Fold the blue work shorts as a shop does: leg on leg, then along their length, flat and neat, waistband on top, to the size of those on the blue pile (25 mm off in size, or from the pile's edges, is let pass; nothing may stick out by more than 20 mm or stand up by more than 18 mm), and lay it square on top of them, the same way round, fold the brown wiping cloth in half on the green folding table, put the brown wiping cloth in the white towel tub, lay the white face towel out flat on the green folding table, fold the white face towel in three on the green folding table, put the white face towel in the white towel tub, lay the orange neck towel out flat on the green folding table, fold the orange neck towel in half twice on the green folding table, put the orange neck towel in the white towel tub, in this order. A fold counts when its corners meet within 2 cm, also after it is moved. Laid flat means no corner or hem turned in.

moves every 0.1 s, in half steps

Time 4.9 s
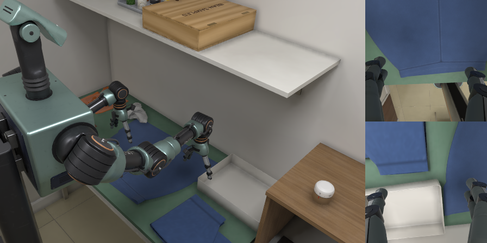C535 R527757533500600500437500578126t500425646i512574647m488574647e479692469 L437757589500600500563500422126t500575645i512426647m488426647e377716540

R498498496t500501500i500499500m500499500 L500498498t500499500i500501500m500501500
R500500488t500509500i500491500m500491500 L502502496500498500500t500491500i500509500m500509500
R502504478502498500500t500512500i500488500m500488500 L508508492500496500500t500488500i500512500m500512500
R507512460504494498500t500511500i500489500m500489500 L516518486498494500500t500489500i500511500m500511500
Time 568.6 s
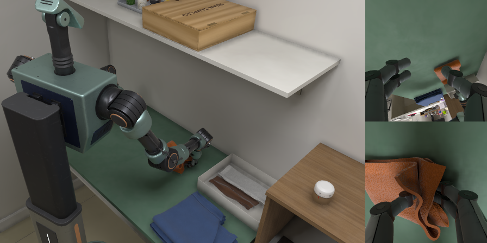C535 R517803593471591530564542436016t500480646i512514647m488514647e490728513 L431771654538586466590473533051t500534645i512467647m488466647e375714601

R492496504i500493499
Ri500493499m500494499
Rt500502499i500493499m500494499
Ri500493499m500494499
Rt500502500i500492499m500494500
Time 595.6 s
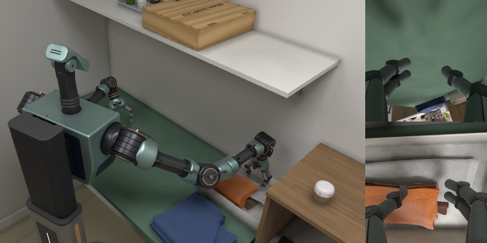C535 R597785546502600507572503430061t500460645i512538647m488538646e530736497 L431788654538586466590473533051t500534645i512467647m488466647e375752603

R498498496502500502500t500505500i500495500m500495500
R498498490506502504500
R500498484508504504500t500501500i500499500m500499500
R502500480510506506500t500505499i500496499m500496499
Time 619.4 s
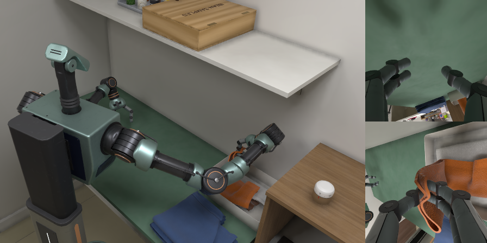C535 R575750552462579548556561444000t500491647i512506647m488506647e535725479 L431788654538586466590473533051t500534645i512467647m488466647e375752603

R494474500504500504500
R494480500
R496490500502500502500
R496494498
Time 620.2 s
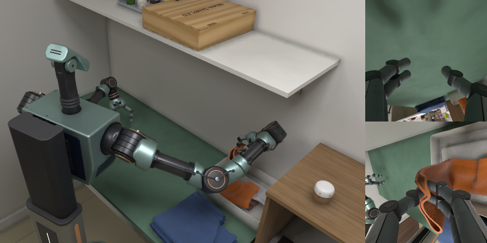C535 R574746552460577550555563445000t500491647i512506647m488506647e535723479 L431788654538586466590473533051t500534645i512467647m488466647e375752603

hold
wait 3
R496496500 L498496500
R496484500e500490508 L498486500e502486502
R498468498e500474506 L498470498e502468502
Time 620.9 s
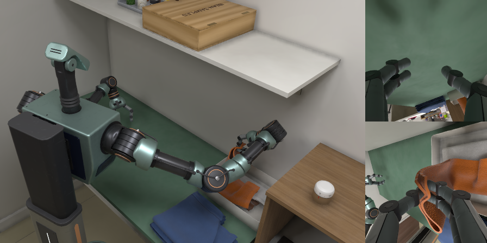C535 R574745553460577550555563445000t500491647i512506647m488506647e535723479 L431787654538586466590473533051t500534645i512467647m488466647e375751603

R498454498e500460506 L496454498e502456502
R496446498e502456508 L496446498e502452502
R494446498e502458508 L496448498e502454504
R496452498e500460506 L498456500e502456502
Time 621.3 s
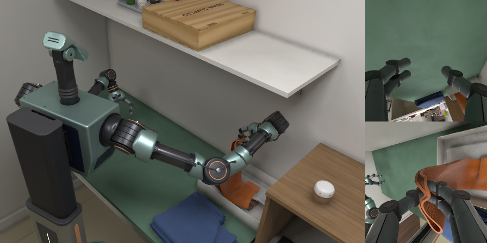C535 R574734552460577550555563445000t500491647i512506647m488506647e535713479 L431776654538586466590473533051t500534645i512467647m488466647e375742603

R496460498e500462506 L498462500e502456502
R496472498e498466504 L498472498e502460500
R496486498
hold
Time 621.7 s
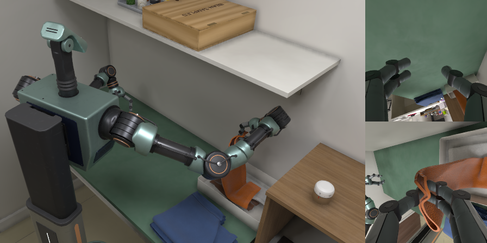C535 R574728552460577550555563445000t500491647i512506647m488506647e535706479 L431770654538586466590473533051t500534645i512467647m488466647e375734603

hold
hold
hold
hold
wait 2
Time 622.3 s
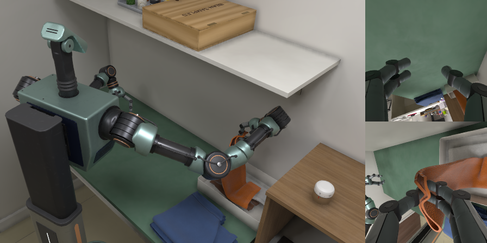C535 R574728552460577550555563445000t500491647i512506647m488506647e535706479 L431771654538586466590473533051t500534645i512467647m488466647e375735603

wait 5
R496494500
R496490500
R496486500502500500500
R496484498502500502500
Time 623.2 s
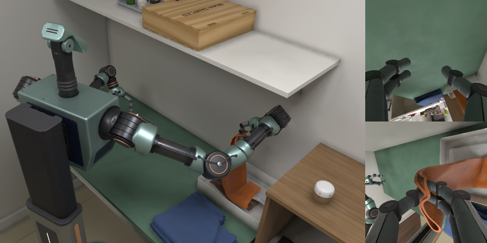C535 R574727553460577550555564446000t500491647i512506647m488506647e535706479 L431771654538586466590473533051t500534645i512467647m488466647e375735603

R496480498502500502500
R494480500504498502500
R494478500504498502500
R496478500502500504500
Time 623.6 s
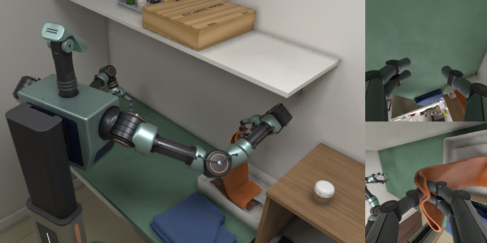C535 R574723553458575551554566448000t500491647i512506647m488506647e536705480 L431771654538586466590473533051t500534645i512467647m488466647e375735603

R496480500
R496484500502500502500
R496486500
R496490498502500500500
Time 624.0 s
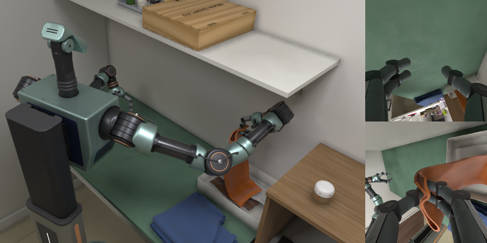C535 R574720553457574552553567448000t500491647i512506647m488506647e536704481 L431771654538586466590473533051t500534645i512467647m488466647e375735603

hold
hold
hold
hold
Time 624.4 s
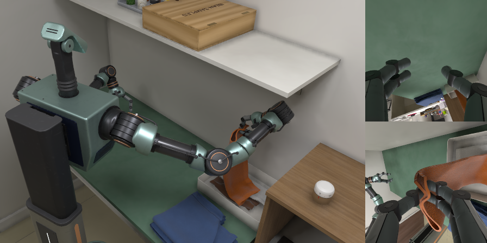C535 R574720553457573552553568448000t500491647i512506647m488506647e536704481 L431771654538586466590473533051t500534645i512467647m488466647e375735603

hold
hold
hold
hold
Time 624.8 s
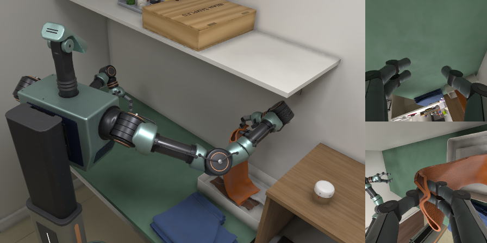C535 R574720553457573552553568448000t500491647i512506647m488506647e536704481 L431771654538586466590473533051t500534645i512467647m488466647e375735603

hold
hold
hold
hold
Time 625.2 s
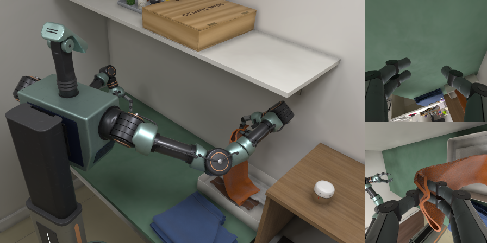C535 R574720553457573552553568448000t500491647i512506647m488506647e536704481 L431771654538586466590473533051t500534645i512467647m488466647e375735603

R498496496
R500496492
R504498488502502500500
R508500484
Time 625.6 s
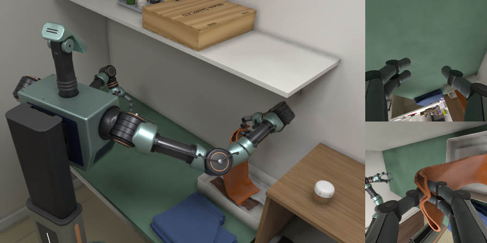C535 R575720552457573553552568449000t500491647i512506647m488506647e536703480 L431771654538586466590473533051t500534645i512467647m488466647e375735603

R512500482502504498500
R512498480
R512498480500504498500
R512498480
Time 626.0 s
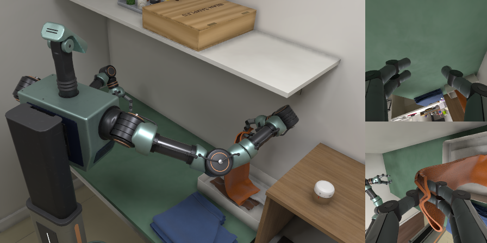C535 R578720548459573554552568448000t500491647i512506647m488506647e536702478 L431771653538586466590473533051t500534645i512467647m488466647e375735603

R512500480502502498500
R512500480502502498500
R512500478500504498500
R512500480
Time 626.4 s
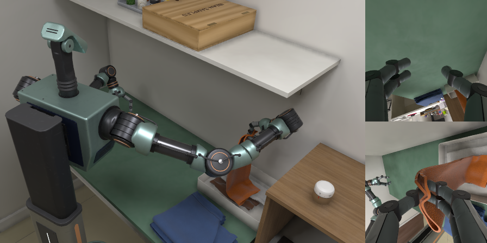C535 R582721544461573556551568447000t500491647i512506647m488506647e537700476 L431771654538586466590473533051t500534645i512467647m488466647e375735603

R512500480502502500500
R510498484502502500500
R506498488
R502498492500502498500
